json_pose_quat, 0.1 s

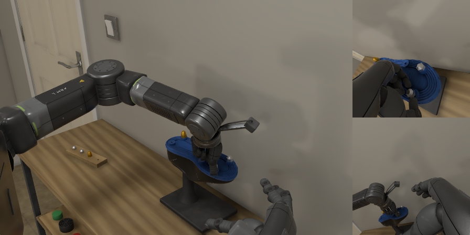R 463 -100 356, -21 95 -22, 93 27 25, 96, tips 15 -12 123, 21 106 124, 4 106 125, -13 107 122, -28 104 102. L 531 245 202, 0 -1 -100, -31 -95 1, 11, tips 17 -28 106, 17 -65 108, 6 -43 74, -10 -40 66, -21 -39 59. Base. Camera 246 -623 785, 20 88 -43, 97 -24 -6
{"right": {"position": [0.463, -0.100, 0.356], "rotation": [0.433, -0.406, -0.667, -0.450], "gripper": 0.096, "thumb": [0.015, -0.012, 0.123], "index": [0.021, 0.106, 0.124], "middle": [0.004, 0.106, 0.125], "ring": [-0.013, 0.107, 0.122], "little": [-0.028, 0.104, 0.102]}, "left": {"position": [0.531, 0.245, 0.202], "rotation": [0.003, 0.988, -0.157, 0.000], "gripper": 0.011, "thumb": [0.017, -0.028, 0.106], "index": [0.017, -0.065, 0.108], "middle": [0.006, -0.043, 0.074], "ring": [-0.010, -0.040, 0.066], "little": [-0.021, -0.039, 0.059]}, "base": [0.000, 0.000, 0.000]}

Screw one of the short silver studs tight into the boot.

{"left": {"position": [0.530, 0.244, 0.203], "rotation": [-0.003, 1.000, -0.022, -0.002], "thumb": [0.017, -0.029, 0.106], "middle": [0.006, -0.043, 0.073], "ring": [-0.010, -0.041, 0.066], "little": [-0.021, -0.039, 0.060]}}
